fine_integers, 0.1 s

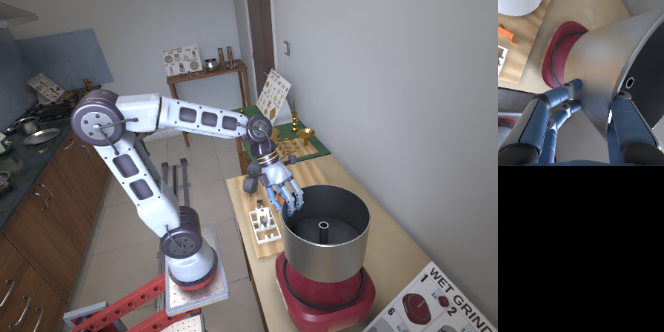R 622 -107 297, 22 -43 -88, 42 -77 48, 0, tips 19 -4 145, 18 8 146, -18 7 146, -18 -7 146. Base. Camera 419 -671 870, 14 81 -56, 96 -25 -12
62225,-10665,29710,25673,6514,1538,0,1874,-438,14457,1842,758,14617,-1842,738,14637,-1842,-708,14571,0,0,0

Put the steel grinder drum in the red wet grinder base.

62079,-10614,27243,25165,6385,1656,0,1874,2312,12502,1842,-3433,11177,-1842,-3503,11185,-1842,3496,11304,1,-1,0
